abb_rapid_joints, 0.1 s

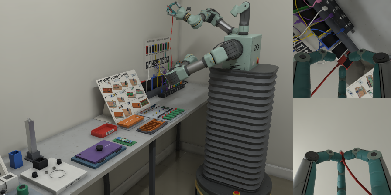R joints 123 9 -97 111 52 -126 -38, 561 32 704, 91 0 42, 42 0 -91, 10, tips 0 -9 132, 14 5 132, -13 6 132. L joints 59 25 -75 125 56 -114 107, 527 28 191, 74 -18 -65, -62 18 -76, 33, tips 0 25 132, 21 -12 132, -21 -12 132. Torso joints 385. Base. Camera -471 1924 679, 52 -80 -29, -84 -54 0
T_ROB_R: MoveAbsJ [123.4,9.1,-96.6,110.9,51.6,-125.6,-37.8], vmax, fine, tool0;
T_ROB_R: g_MoveTo 9.7;
T_ROB_R: Set_thumb [0.0,-9.5,131.8];
T_ROB_R: Set_index [13.6,5.1,132.4];
T_ROB_R: Set_middle [-13.5,5.6,132.3];
T_ROB_L: MoveAbsJ [59.1,24.5,-75.2,125.5,55.8,-114.0,107.0], vmax, fine, tool0;
T_ROB_L: g_MoveTo 32.7;
T_ROB_L: Set_thumb [0.0,24.7,132.2];
T_ROB_L: Set_index [21.0,-12.4,131.7];
T_ROB_L: Set_middle [-20.9,-11.7,132.0];
Set_torso [385.2];
Set_base [0.0,0.0,0.0];

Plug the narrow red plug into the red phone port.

T_ROB_R: MoveAbsJ [123.5,9.2,-96.6,111.0,51.6,-125.6,-37.8], vmax, fine, tool0;
T_ROB_R: g_MoveTo 0.0;
T_ROB_R: Set_thumb [0.0,1.7,124.6];
T_ROB_R: Set_index [-10.4,-6.5,110.0];
T_ROB_R: Set_middle [11.0,-6.1,108.8];
T_ROB_L: MoveAbsJ [60.0,25.0,-74.1,124.2,58.8,-111.6,105.6], vmax, fine, tool0;
T_ROB_L: g_MoveTo 25.1;
T_ROB_L: Set_thumb [0.0,21.2,132.9];
T_ROB_L: Set_index [18.0,-10.1,132.4];
T_ROB_L: Set_middle [-17.4,-10.4,132.8];
Set_base [-0.1,0.2,0.0];
